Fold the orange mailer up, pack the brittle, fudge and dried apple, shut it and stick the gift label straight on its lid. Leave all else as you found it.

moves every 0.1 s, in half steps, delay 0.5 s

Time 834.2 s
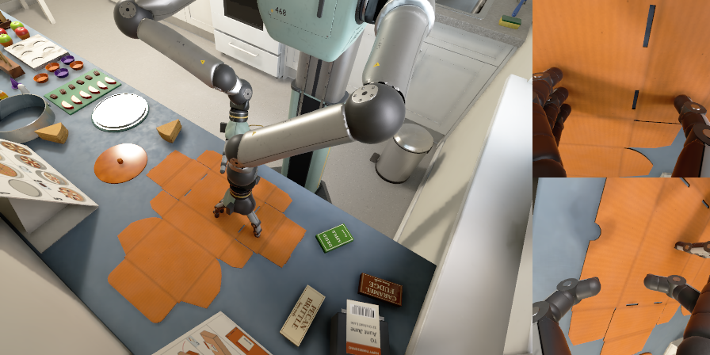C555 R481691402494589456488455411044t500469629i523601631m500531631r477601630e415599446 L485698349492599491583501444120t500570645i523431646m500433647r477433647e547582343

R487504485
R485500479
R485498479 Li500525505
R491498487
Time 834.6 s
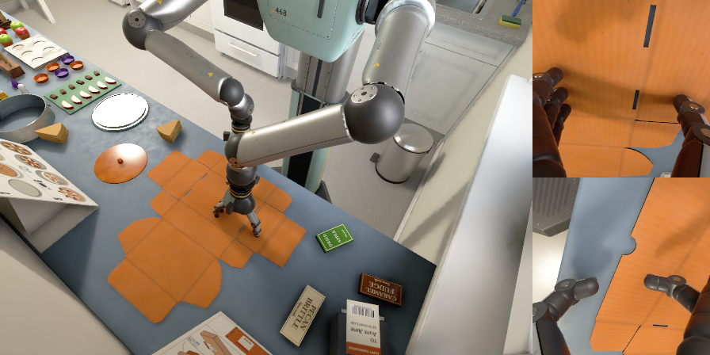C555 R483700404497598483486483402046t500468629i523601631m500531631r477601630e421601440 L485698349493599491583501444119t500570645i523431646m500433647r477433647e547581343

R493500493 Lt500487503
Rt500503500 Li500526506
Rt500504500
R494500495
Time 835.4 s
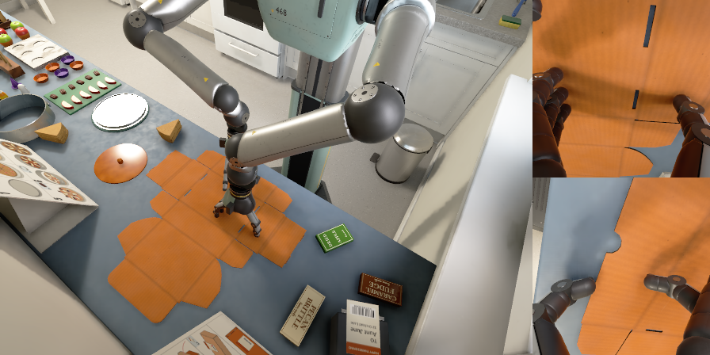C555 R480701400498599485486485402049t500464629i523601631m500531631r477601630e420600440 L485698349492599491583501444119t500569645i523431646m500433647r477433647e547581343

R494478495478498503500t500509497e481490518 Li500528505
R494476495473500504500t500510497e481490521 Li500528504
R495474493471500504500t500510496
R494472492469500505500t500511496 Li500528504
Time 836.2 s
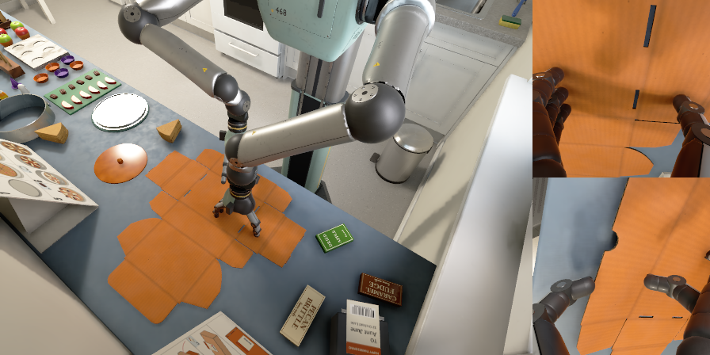C555 R480695400495593464487464408049t500464630i523601631m500531631r477601630e415598446 L485697349492599491583501444119t500569645i523432647m500433647r477433647e547581343

R523540525547500497500 Lt500487502
R511548509551500496500
R503538500537502496500 Lt500488502
R499524498518500497500 Li500527504
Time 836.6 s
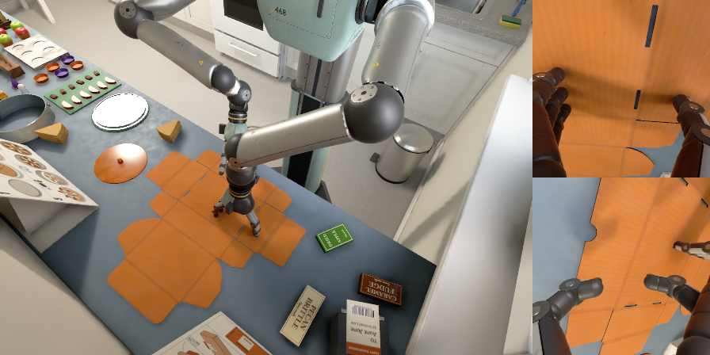C555 R479690400494588452488452413040t500473627i523601631m500531631r477601630e413598450 L484697349492599491583501444119t500569645i523433647m500433647r477433647e547581343

R494512492506500498500
R488504484
R485500479 Lt500489503
R485500479
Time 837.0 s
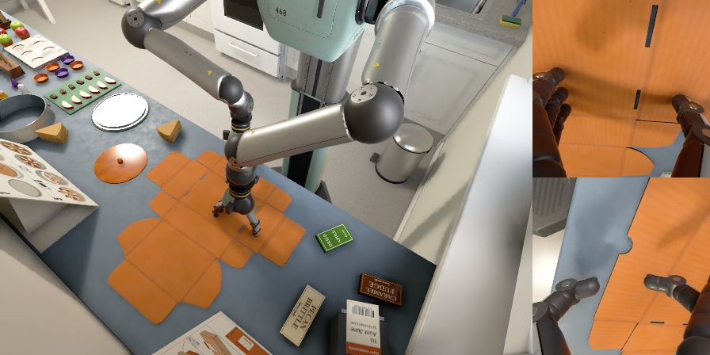C555 R483700404497598482486481403045t500468629i523601631m500531631r477601630e420601441 L485698349493599491583501444118t500568645i523432646m500433647r477433647e547581343

R490500485t500499500 Lt500490503
hold
Rt500503499
Rt500504499
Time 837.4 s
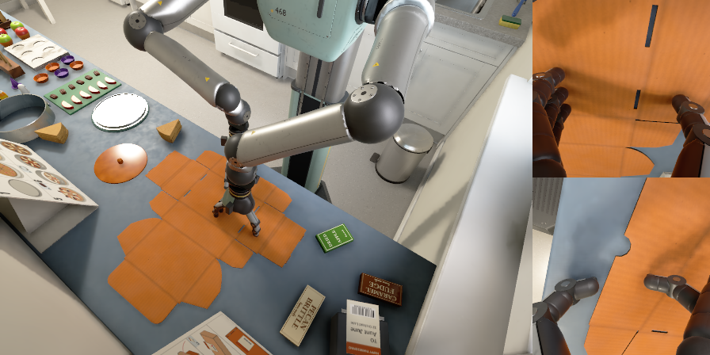C555 R480701401498599484486484402045t500468629i523601631m500531631r477601630e420601441 L485697349492599491583501444118t500568645i523432646m500433647r477433647e547581343

Rt500505499
R493496493497498502500t500506499 Lt500491502
R490492490495498503500
R490486490490500502500t500507499
R493482493484500502500t500509498e485488513
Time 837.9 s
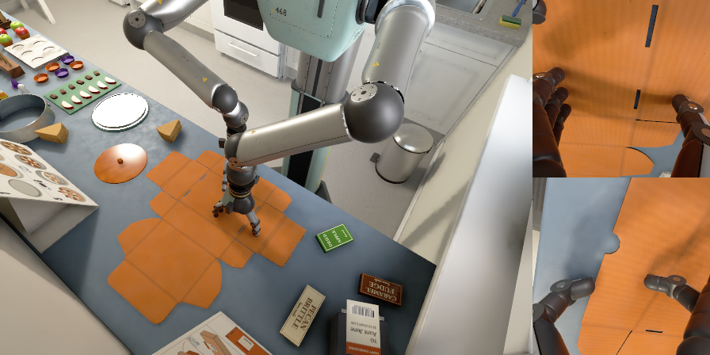C555 R480701400499599485486485402049t500464629i523601631m500531631r477601630e420600441 L485697349492599491583501444118t500568645i523433646m500433647r477433647e547582343

R494478495478498503500
R494476495473498504500t500511497
R494474495472500505500t500511496
R494472492469500505500t500512496 Lt500492503i500527505
R493470490469500505500
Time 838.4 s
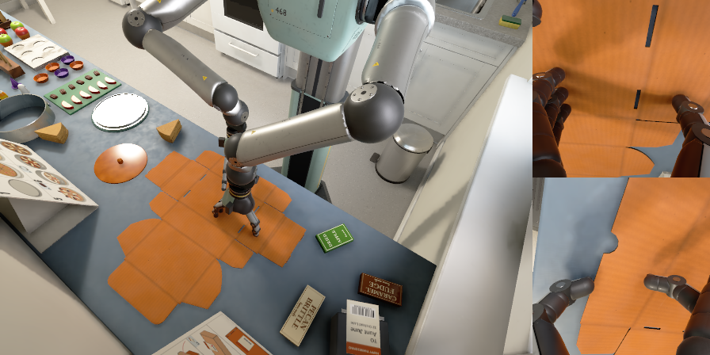C555 R480699400498598480486480403051t500462630i523601631m500531631r477601630e418599442 L485697349492599491583501445118t500568645i523433646m500433647r477433647e547582343

R495470489472500505500t500512497e476492529 Lt500492502
R510496510498498501500t500503500e503494493
R526522530527498496500t500496501e528506460
R524540527545500495500t500494501 Li500526504
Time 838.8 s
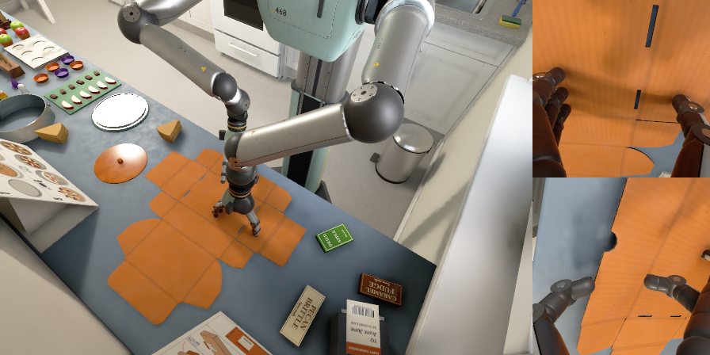C555 R479694400495593463487463408049t500464630i523601631m500531631r477601630e414599448 L484697349492599491583501445118t500568645i523433646m500433647r477433647e547582343

R512546514551502496500t500495501
R503538500539502497500 Li500525504
R499526498520500498500
R494514492
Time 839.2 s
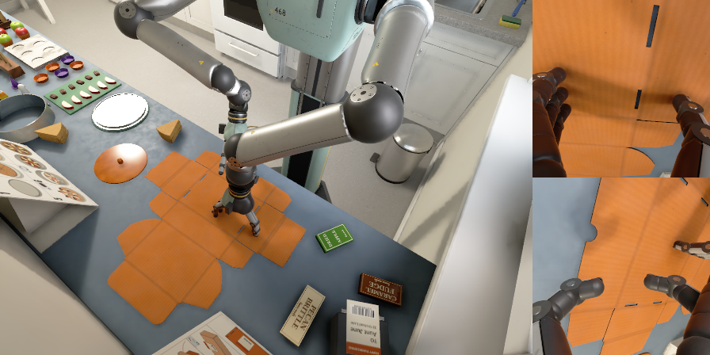C555 R480691400494589455488454412040t500473628i523601631m500531631r477601630e414599447 L484697349492599491583502445119t500569645i523434647m500433647r477433647e547581343

R490506485 Lt500492502
R486500480
R485500479
R488500484
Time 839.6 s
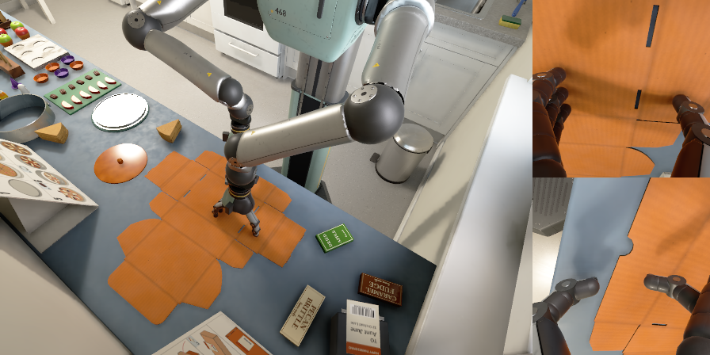C555 R482700403497598483486483403045t500468629i523601631m500531631r477601630e420601440 L484697349492599491583501445119t500569645i523433647m500433647r477433647e547582343

R492500489 Lt500493502
hold
Rt500505500 Li500524505
hold
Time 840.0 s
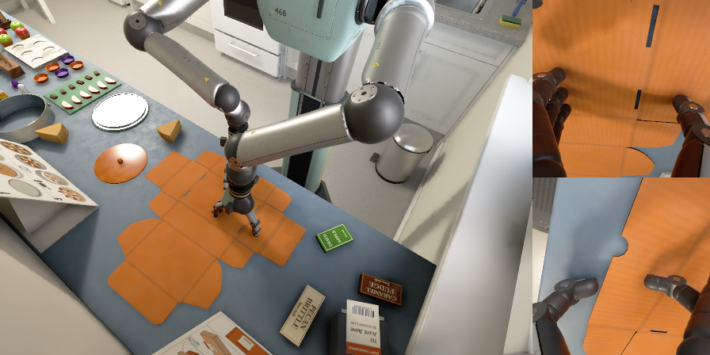C555 R480701401498599484486484402046t500467629i523601631m500531631r477601630e420601441 L484697349492599491583502445119t500569645i523433647m500433647r477433647e547582343

R493494493491500501500t500506499 Li500524504
R491486491480498502500t500507499e482492520
R489476491469494505500t500508498e471488532 Li500524504
R486468490463490504500t500509498e461488549 Lt500494501
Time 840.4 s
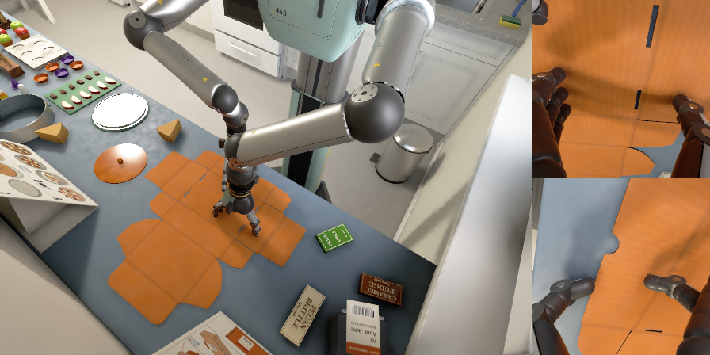C555 R480701400498599485486485402050t500463629i523601631m500531631r477601630e420601440 L484697349492599491583502445119t500569645i523433647m500433647r477433647e547582343

R483466490465486503500t500511497e455486561
R479464491470482502500
R481472491480486502500t500512496 Li500523504
Rt500506498 Lt500495502
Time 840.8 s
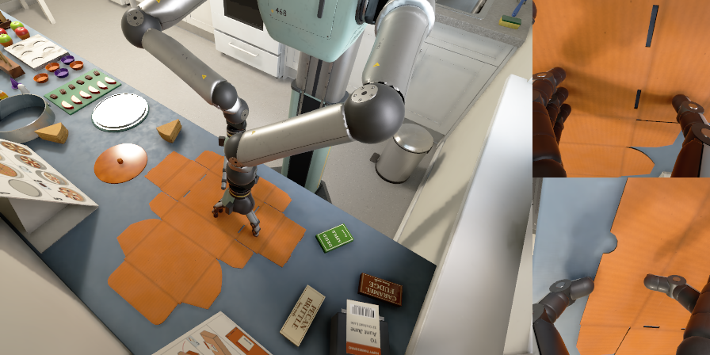C555 R479698399497596473488473405051t500462631i523601631m500531631r477601630e417599444 L484697349492599491584502445118t500568645i523433647m500433647r477433647e547582343

Rt500498500
Rt500496501
Rt500496501 Li500522503
Li500521504
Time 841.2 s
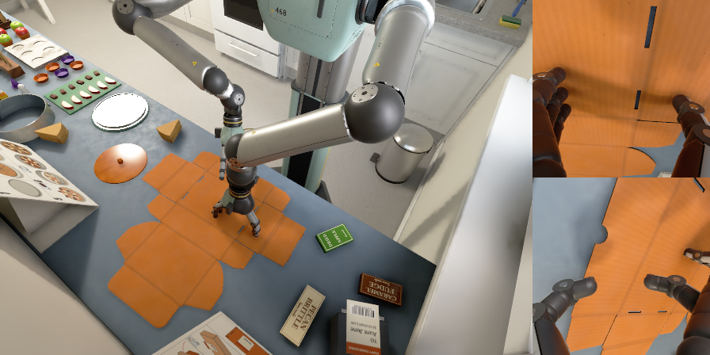C555 R475691398499589454498454411043t500470628i523601631m500531631r477601630e409596456 L484697349492599491584502446119t500569645i523434647m500433647r477433647e547582343

hold
R504500499 Li500521504
Li500520504
hold
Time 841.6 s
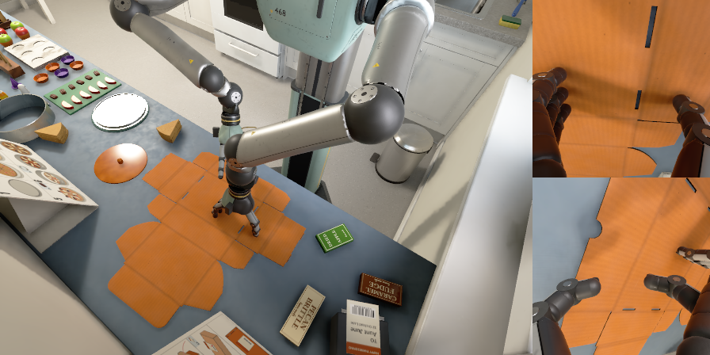C555 R475691398499588453498453412044t500469628i523601631m500531631r477601630e408596457 L484697349492599491584502446119t500569645i523434647m500433647r477433647e547582343

hold
R485494493501494502500 Lt500495502
R470486485503488500500 Li500519504
R463482482504486499500
R463484482506488501500
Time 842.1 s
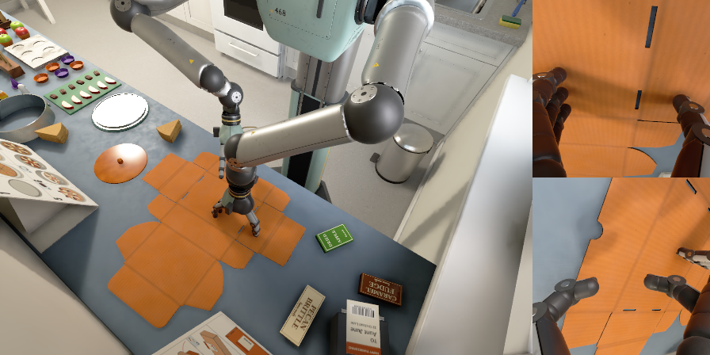C555 R476691398499588453498453412045t500468628i523601631m500531631r477601630e408597457 L484697349492599491584502446119t500569645i523434647m500433647r477433647e547582343

R466488480507498500500e495470496 Lt500496501
R471490476510512500500 Li500518504
R472488474510518500500
R470490472510520500500
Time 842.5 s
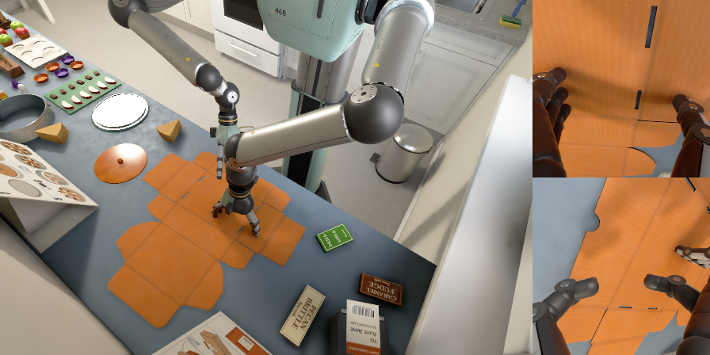C555 R472689396502589454504454411045t500468628i523601631m500531631r477601630e406592460 L484697349492599491584502446119t500569645i523434647m500433647r477433647e547582343

R464498459513522501500
R459506446516524501500 Lt500497501i500518504
R464514449514524500500e527500454 Li500517504
R475522461512520499500e522502462
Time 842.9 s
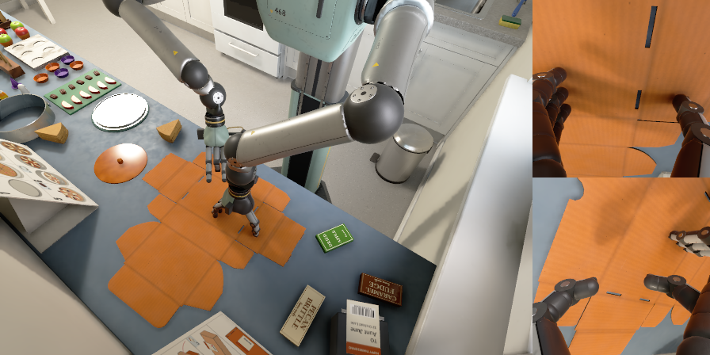C555 R464687392501591459502459409045t500468628i523601631m500531631r477601630e406587457 L484697349492599491584502446119t500569645i523434647m500433647r477433647e547582343

R482526474507510500500
R485524479504504499500 Lt500498501
R492514486
R497500492500496500500 Li500516504
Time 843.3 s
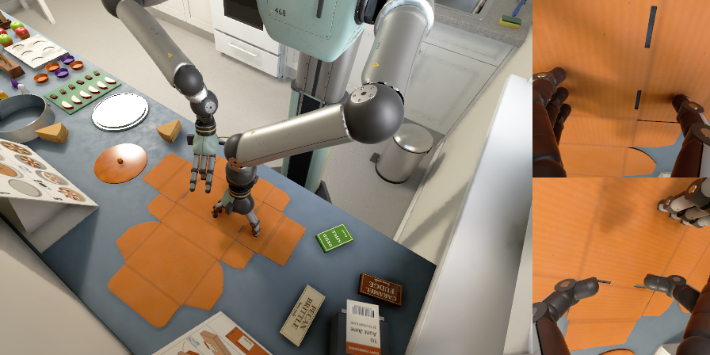C555 R456687383495595469486469406045t500468628i523601631m500531631r477601630e410586449 L484697349492599491584502446119t500569645i523434647m500433647r477433647e547582343

R489466491500484500500
R474434484501468502500
R446424486503450500500 Li500516503
R423436491506436501500e476440532 Lt500499500
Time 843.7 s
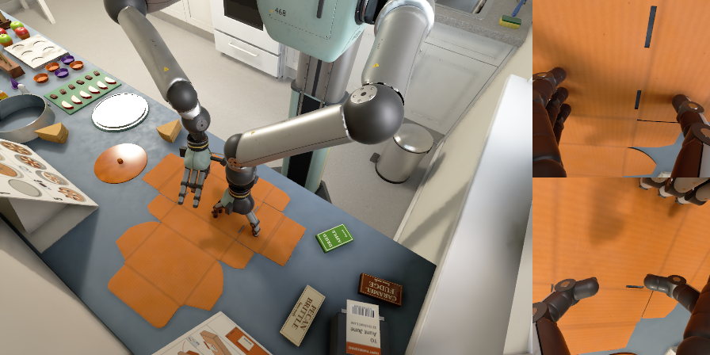C555 R452692377495597474478474406045t500468628i523601631m500531631r477601630e413588445 L484697349492599491584502446119t500569645i523434647m500433647r477433647e547581343

R404464485506430501500e485452518 Li500515503
R399492475504430499500e498476501
R399524471503428498500e511500478
R410546466499428496500e527516454 Li500514504
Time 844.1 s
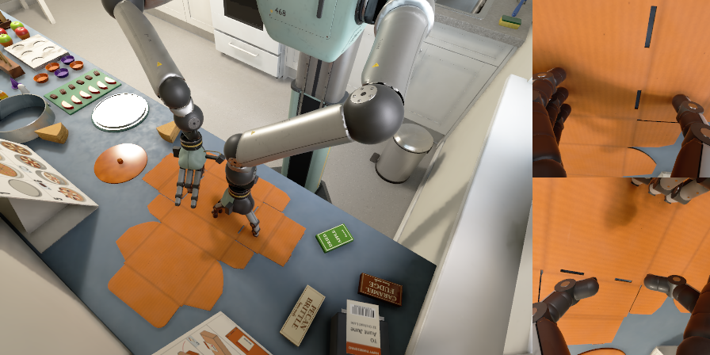C555 R448683375498597474496474403045t500468628i523601631m500531631r477601630e409579449 L484697349492599491584502446119t500569645i523434647m500433647r477433647e547582343

R440572467497428495500
R466582473493434497500
R486556483496458501500 Li500514504
hold
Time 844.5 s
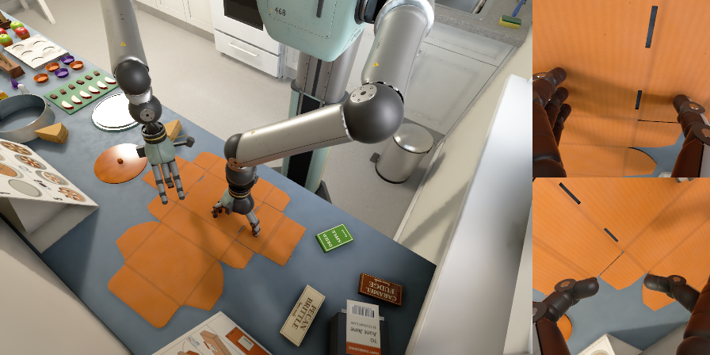C555 R427678372510597480545477414045t500468628i523601631m500531631r477601630e408573450 L484697349492599491584502445119t500569645i523434646m500433647r477433647e547582343

Li500514504
hold
R505498507500502500500 L513528505
R524484534499510498500e465496547 L508520504495504493500t500500501i500513504
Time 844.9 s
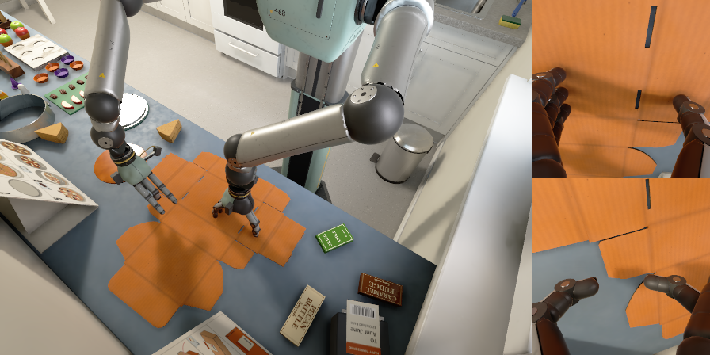C555 R415693366522597486580474446045t500468628i523601631m500531631r477601630e416582438 L484697349492599491584502445119t500569645i523433647m500433647r477433647e547581343

R543466565497520500500 L502510503495500493500
R553458582494524499500 L509506516
R562460584494524499500 L521508529492504496500
R570466585494524499500 L533510540494506495500
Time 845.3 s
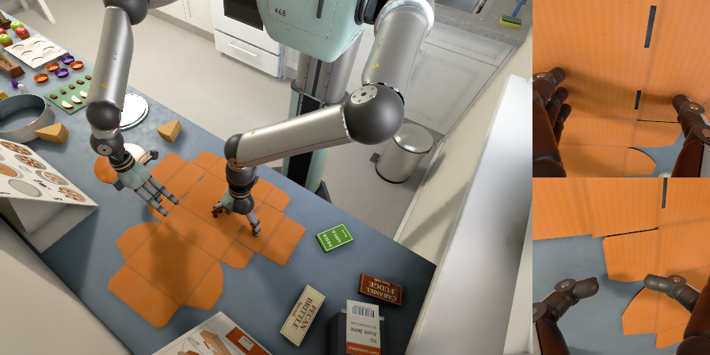C555 R415693366522597486581474448045t500468628i523601631m500531631r477601630e416581439 L484697349492599491584502445119t500569645i523433647m500433647r477433647e547582343

R574472585495524496500e473494580 L538510544495506493500t500500499i500508502
R578480582495524496500e481500570 L538510544495506493500i500507502
R578484580495524496500e487502558 L536510543497506495500i500506501
R579490577495522496500 L536512543497506495500
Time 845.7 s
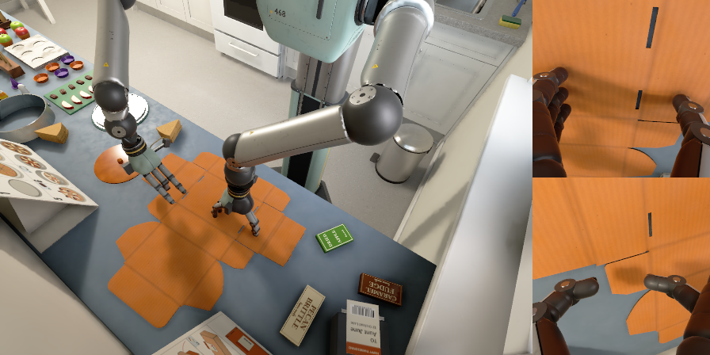C555 R423687379519596480573472438045t500468628i523601631m500531631r477601630e403578460 L484697350493599491584501446119t500569646i523437648m500433647r477433647e547581343

R580490576494522495500 L533510540497506495500i500505501
R584498573494524495500 L525510529i500505501
R585502572494524495500e502524520 Li500505501
R588508570494524495500 Li500504501
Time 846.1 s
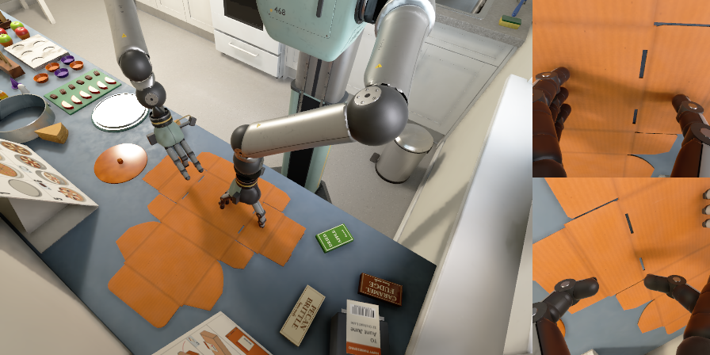C555 R439681396516595473560469426045t500468628i523601631m500531631r477601630e399577477 L490697358493599490583501444119t500569645i523436648m500433647r477433647e550582342

R588512563494522495500
R591520556494522495500 Li500504501
R593528549493522493500 Li500503501
R585540530493520493500e527586496
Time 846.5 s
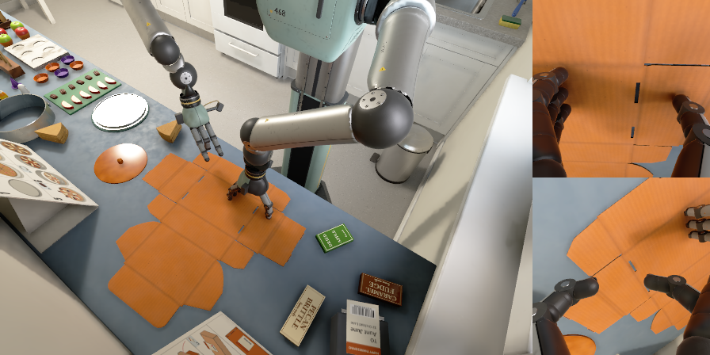C555 R456680412513593465545463419045t500468628i523601631m500531631r477601630e398582486 L495697365492599490582501442119t500569645i523435647m500433647r477433647e551582341

R578548513494520495500
R555540505495514496500e532578511 Li500503501
R524520503496506498500e515538518
Re504508509 Li500503501e479498508
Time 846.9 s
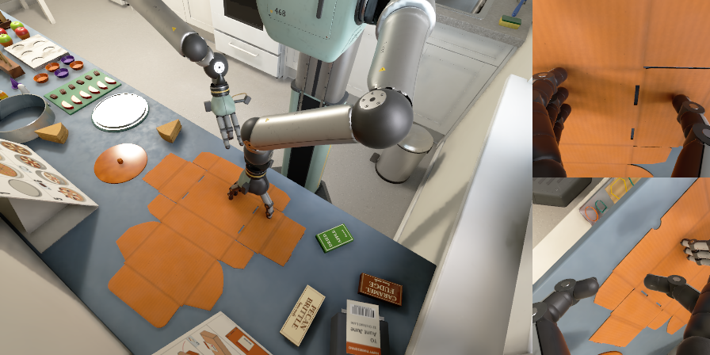C555 R476684425511590459528457414045t500468628i523601631m500531631r477601630e401595485 L495697365492599490582501442119t500569645i523434647m500433647r477433647e551582341

Li500503501
Li500502501
hold
hold
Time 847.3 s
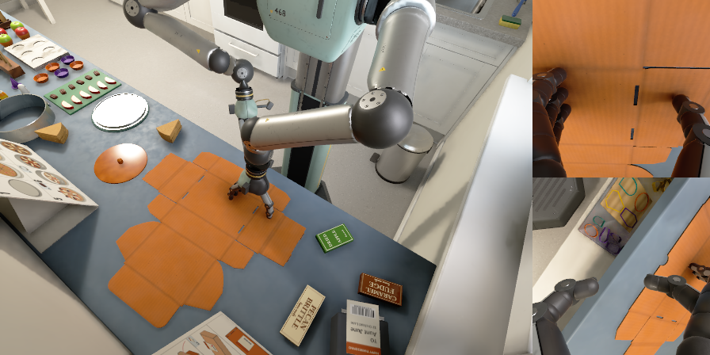C555 R490692428508589455515454413045t500468628i523601631m500531631r477601630e406610486 L495697365493599490581501442119t500569645i523434647m500433647r477433647e551582341

R465500503506488505500e484462494 L506494505
R427500505511476509500e470426499 L505482507
R404500502515470511500e469416507 L490480485495500496500i500501501
R398504498517466510500e477424509 L471492455498494497500i500498500
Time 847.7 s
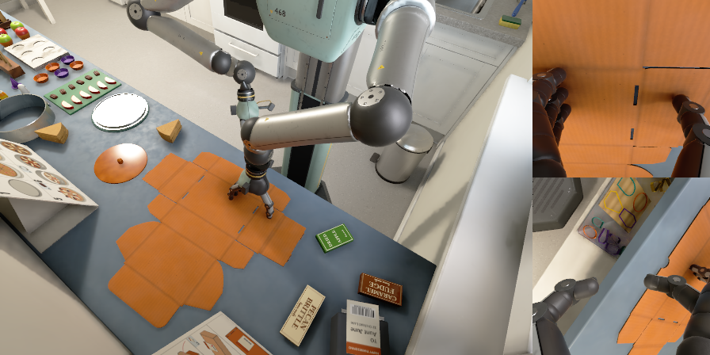C555 R489692428509588454515453413045t500468628i523601631m500531631r477601630e406610486 L495697365493599490581500442119t500569645i523434647m500433647r477433647e550581342

R395504483519462509500 L457500432499490498500i500498499
R395506466519462509500 L455502422500488500500
R405508449520462508500 L467508440498490501500
R416512432519460506500e503466424 L485518472
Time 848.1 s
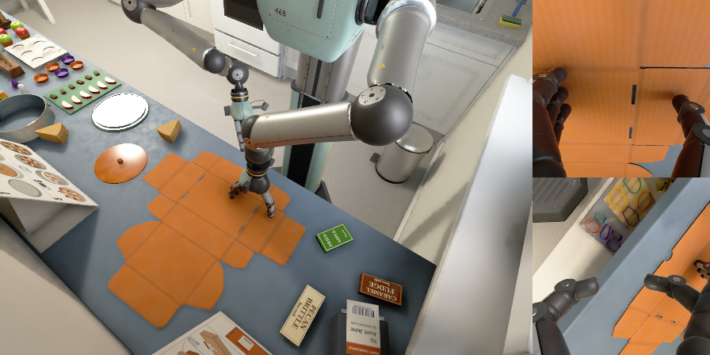C555 R479692428510591459528458413045t500468628i523601631m500531631r477601630e401598488 L495695365494599490581499442119t500569645i523435647m500433647r477433647e549579342

R445514439516470506500e510482417 L500524497
R479520463513486508500 L506526501
R502526486509498509500 L506530501499500498500i500500501
R505528497
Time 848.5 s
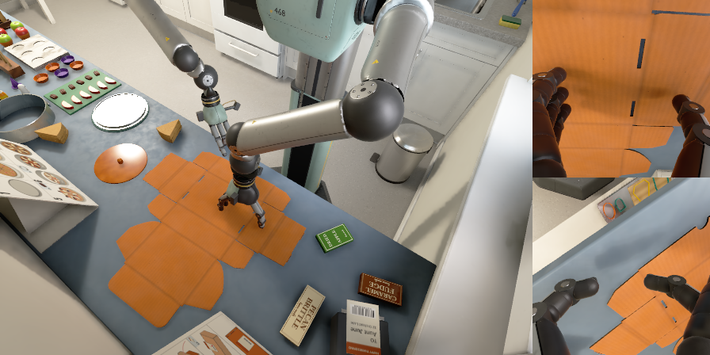C555 R457694424513596474553471420045t500468628i523601631m500531631r477601630e399587485 L486695350496599488585497448119t500569645i523433647m500433647r477433647e545580343

R503522498501500502500
R510510493 L503526505i500502502
R514502488t500499501
R515502490 L505526504t500499501
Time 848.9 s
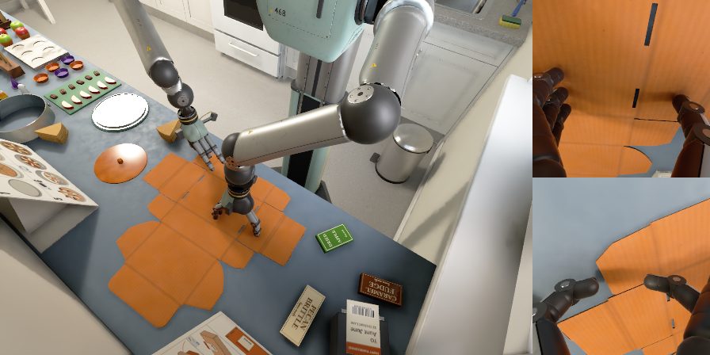C555 R447698413512598488568483428045t500468628i523601631m500531631r477601630e401586471 L485698348493599490586501448119t500569645i523431645m500433647r477433647e546582343

R511502492t500500502 Li500501502
Rt500502502
Lt500498501
Rt500503502
